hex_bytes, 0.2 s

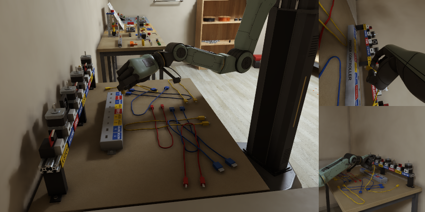R -149 341 863, -79 62 2, -33 -39 -86, 0, tips 23 42 129, 28 68 131, 8 54 76, -14 52 67. Base. Camera 434, 0 43 90, 100 1 0

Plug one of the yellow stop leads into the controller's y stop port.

7FA86E84D73B76161EFFF800800800800800800800800800800800800800800800
